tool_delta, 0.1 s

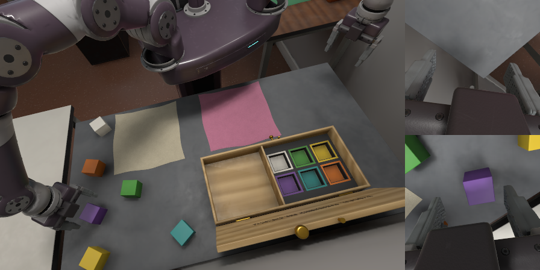R -411 581 80, 2 100 1, -35 1 -94, 81. L 406 499 531, 0 100 0, -68 0 74, 94. Base. Camera 1475, -9 88 46, 99 10 0

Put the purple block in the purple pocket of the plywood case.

R490510502499499498500 L497502499500500504500 B500500500
